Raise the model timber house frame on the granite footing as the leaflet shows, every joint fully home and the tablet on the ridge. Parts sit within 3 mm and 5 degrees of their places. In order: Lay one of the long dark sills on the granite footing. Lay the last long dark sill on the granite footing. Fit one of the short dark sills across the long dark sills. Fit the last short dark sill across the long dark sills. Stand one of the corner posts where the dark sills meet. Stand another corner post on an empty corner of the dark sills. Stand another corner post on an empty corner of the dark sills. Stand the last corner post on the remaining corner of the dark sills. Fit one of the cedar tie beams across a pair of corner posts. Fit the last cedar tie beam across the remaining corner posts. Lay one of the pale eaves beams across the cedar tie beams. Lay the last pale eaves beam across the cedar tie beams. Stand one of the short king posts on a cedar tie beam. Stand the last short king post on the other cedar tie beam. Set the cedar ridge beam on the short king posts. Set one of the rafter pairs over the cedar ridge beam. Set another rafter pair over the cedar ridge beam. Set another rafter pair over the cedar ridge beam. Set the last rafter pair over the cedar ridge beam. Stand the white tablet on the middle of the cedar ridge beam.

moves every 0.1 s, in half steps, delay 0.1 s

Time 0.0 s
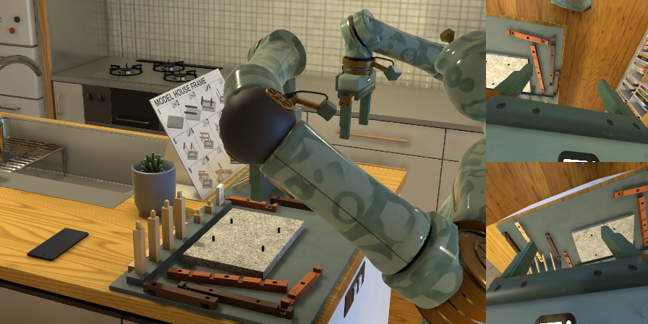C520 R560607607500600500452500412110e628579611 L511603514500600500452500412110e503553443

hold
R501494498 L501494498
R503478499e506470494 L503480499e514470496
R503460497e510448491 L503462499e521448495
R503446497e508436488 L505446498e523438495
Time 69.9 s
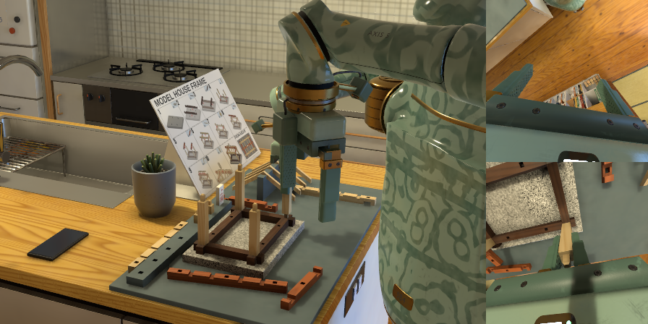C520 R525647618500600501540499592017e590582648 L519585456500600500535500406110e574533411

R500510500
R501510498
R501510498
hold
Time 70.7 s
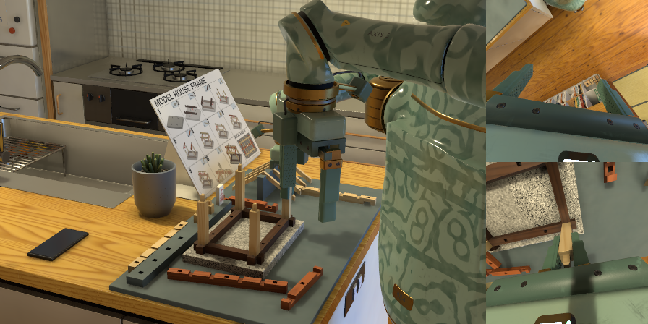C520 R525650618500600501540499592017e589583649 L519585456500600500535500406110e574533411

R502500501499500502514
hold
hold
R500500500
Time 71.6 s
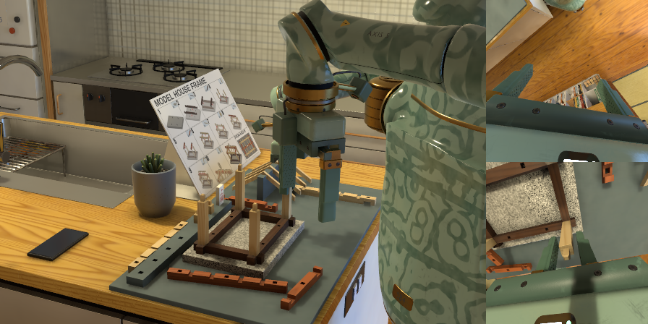C520 R525646618499600500540500592031e591582648 L519585456500600500535500406110e574533411

R488434523e494478500
R475470540e489492502
R463510557e483510505
R459544568e477526505
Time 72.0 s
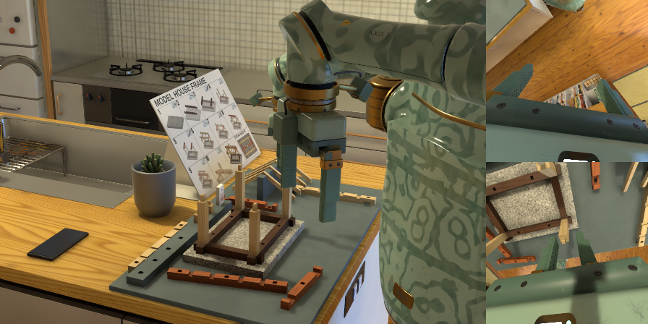C520 R522632622499600500540500592031e591578648 L519585456500600500535500406110e574533411

R457562574e471532505
R457566574e471532505
R456570576e463534504
R455570575
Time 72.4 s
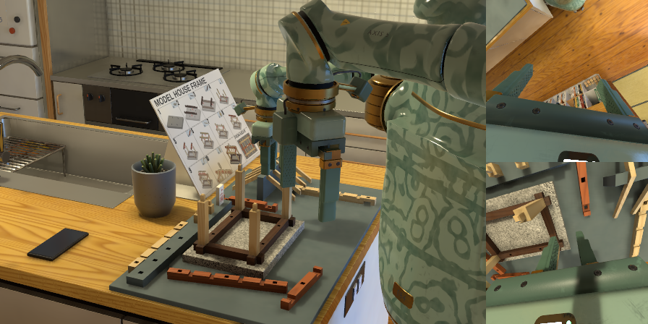C520 R513643637500600500540500592031e585583650 L519585456500600500535500406110e574533410

R456572571
R461570563
R475564542
R488552521
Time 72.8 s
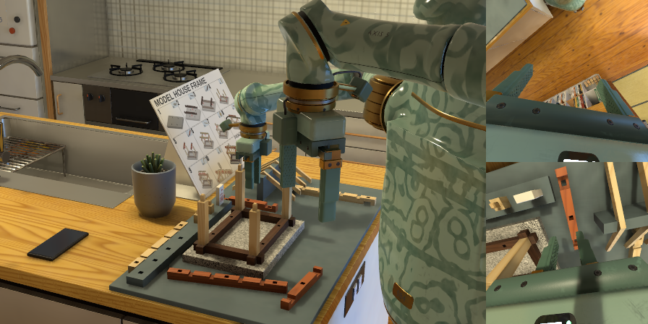C520 R504658652500600500540500592031e576588650 L519585457500600500535500406110e574533410

R497530508499500502500e490514499
hold
hold
R500500500502500501500
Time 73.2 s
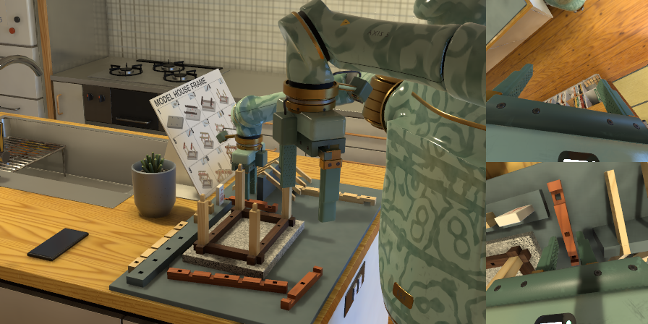C520 R503665655500600499540501592031e573590650 L519585456500600500535500406110e574533410

hold
hold
hold
hold
R499506502
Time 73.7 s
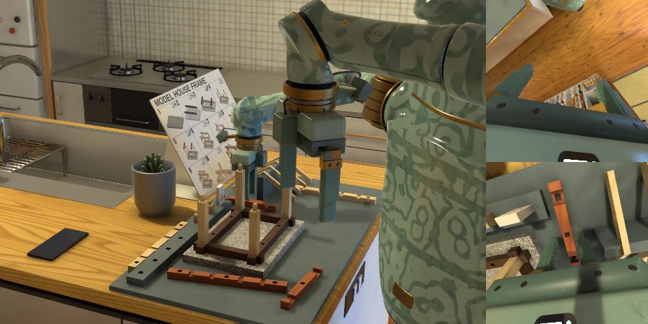C520 R502665655500600500540500592031e573590650 L519585456500600500535500406110e574533410

R499514502
R499520502
R499520502
R500518500
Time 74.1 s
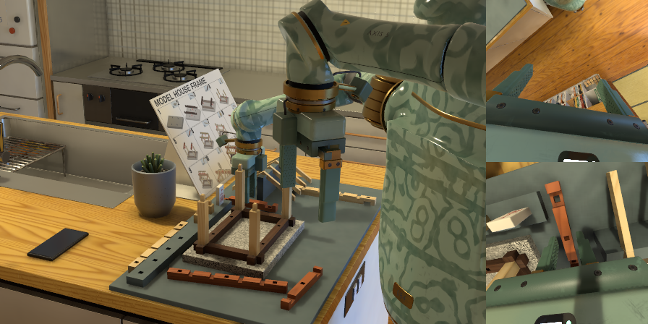C520 R502669655500600500540500592031e572590650 L519585456500600500535500406110e574533411

R501516498
R500510500
R500504500
hold
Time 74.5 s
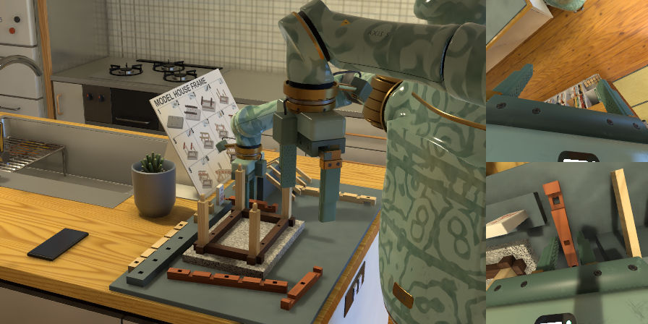C520 R502671655500600500540500592031e570591650 L519585456500600500535500406110e574533410

hold
R502498501500500500469
hold
hold
hold
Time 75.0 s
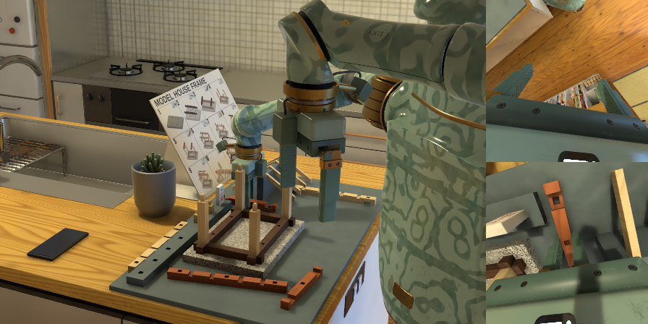C520 R502671655500600500540500592017e571591650 L519585456500600500535500406110e574533410

R500486500
R500462500
R503438492e521494501
R508418477e527492501
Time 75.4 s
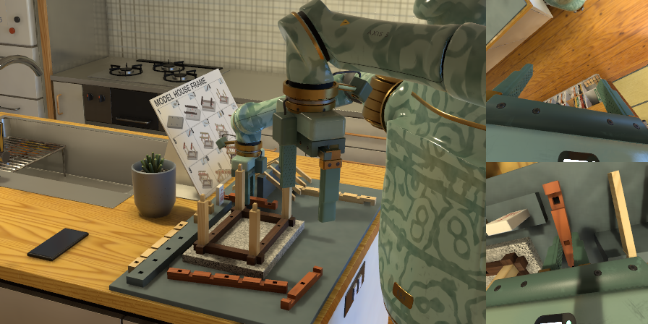C520 R502668655500600500540500592017e572590650 L519585457500600500535500406110e574533410

R512410460
R515412444501500498500
R519416435
R520418431e513474500
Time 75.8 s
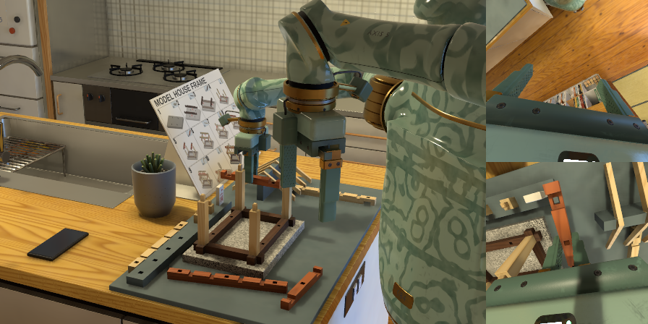C520 R504650647499600501540500592017e577587650 L519585456500600500535500406110e574533411

R522420431e506476500
R522420431e506474500
R520436437e500472500
R516456442e496480501
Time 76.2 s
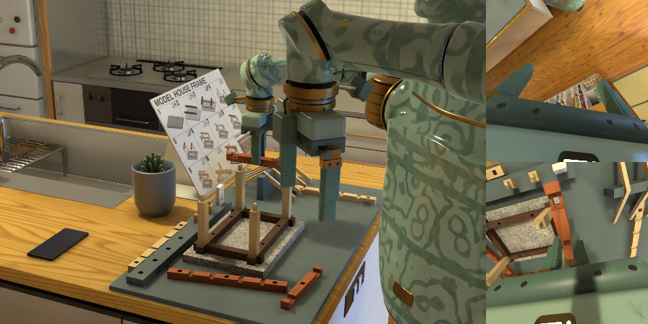C520 R508633633499600501540500592017e580581650 L519585456500600500535500406110e574533411

R511482455e493490502
R507516473
R505524487
R502516494
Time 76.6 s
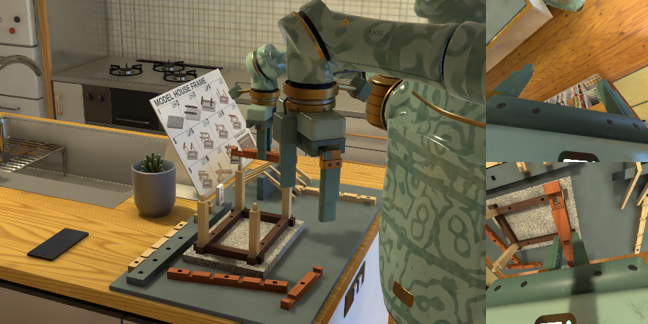C520 R511629624500600500540500592017e579579650 L519585456500600500535500406110e574532410

hold
hold
hold
R500504500
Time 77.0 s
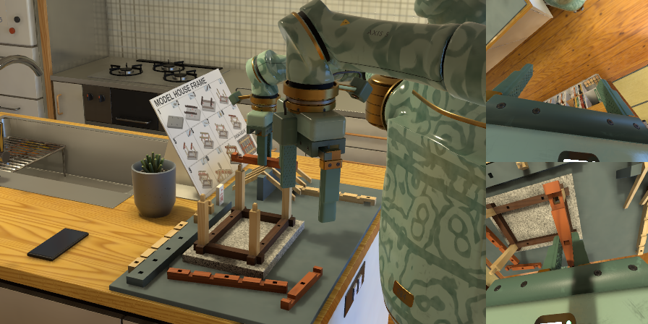C520 R511631623500600500540500592017e579579650 L519585456500600500535500406110e574533410

R498508499501500503500
R499510497
R501512498
R502512501
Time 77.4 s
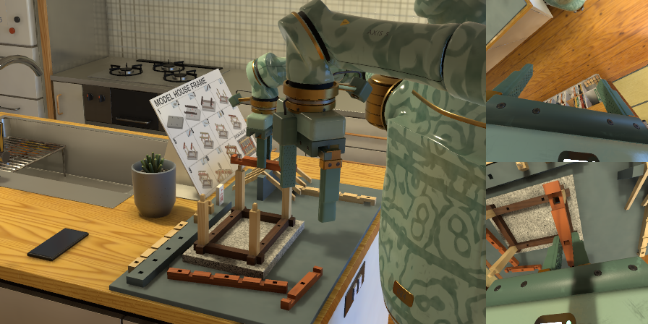C520 R511633623499600501540500592017e579580650 L519585456500600500535500406110e574533410

R502510501
R500510500
R500512500
R500512500
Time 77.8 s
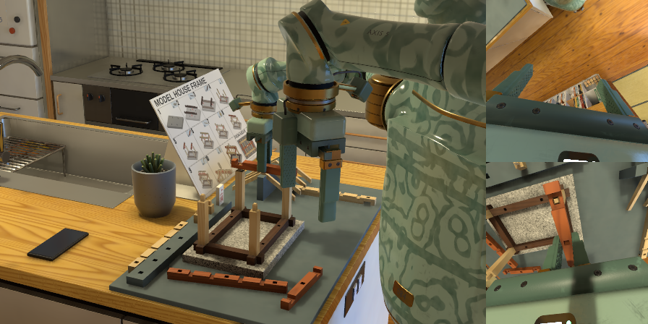C520 R511636623499600501540500592017e579580650 L519585456500600500535500406110e574533410

R501510498
hold
hold
R502500501
hold
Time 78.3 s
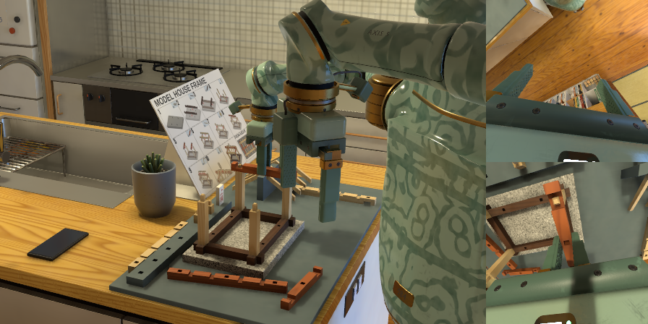C520 R511637623499600501540500592017e579581650 L519585456500600500535500406110e574533410

hold
hold
R500500500500500500514
hold
hold
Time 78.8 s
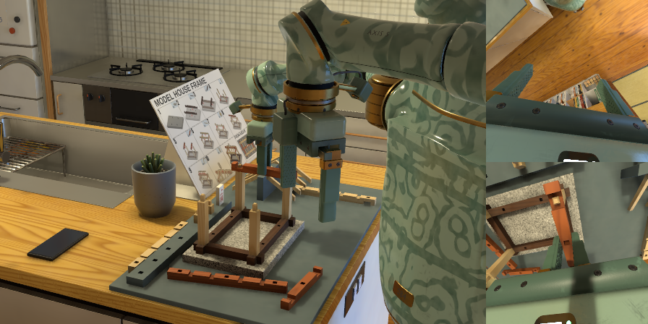C520 R511637623499600500540500592025e579581650 L519585456500600500535500406110e574533410

R500500500
R501488498
R502466494500496500500e498496499
R508458477499488497500e494492500
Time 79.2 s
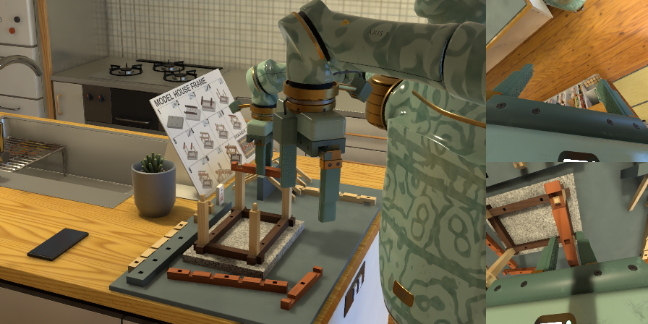C520 R511636623499600500539500592031e579580650 L519585456500600500535500406110e574533410

R514464454498476493500e478490501
R517482432498462489500e458488500
R522506414496452486500e444498502
R524524407497450484500
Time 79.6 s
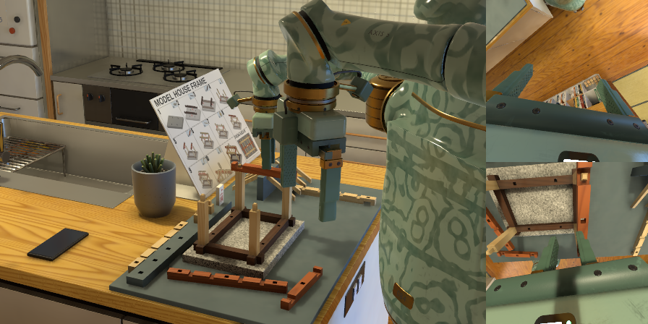C520 R514630612505600500520499598031e575578650 L520585456500600500535500406110e574533411

R525532405499448485500
R527538406502448484500
R524536409502448484500
R524536409503448484500
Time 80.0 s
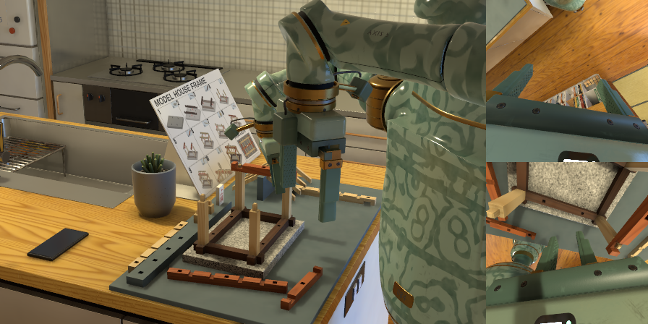C520 R519638592516599504482499598031e557579649 L519585456500600500535500406110e574533410

R521536410503448486500
R522538408505448487500
R521538410507450487500
R520538412508450488500
